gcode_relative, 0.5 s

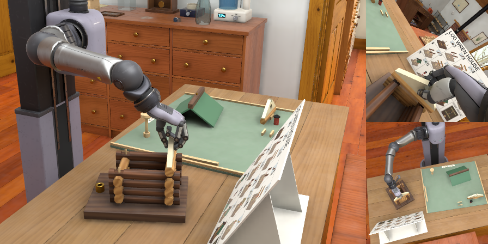R 576 -434 162, 0 6 -100, 95 31 1, 8, tips 13 29 104, 20 49 105, 4 49 105, -9 36 47. Base. Camera 969 -1381 643, -33 86 -38, 93 37 2

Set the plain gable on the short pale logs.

G91 G1 X0.0 Y0.0 Z-1.0 A0.0 B0.0 C0.0 S0.0
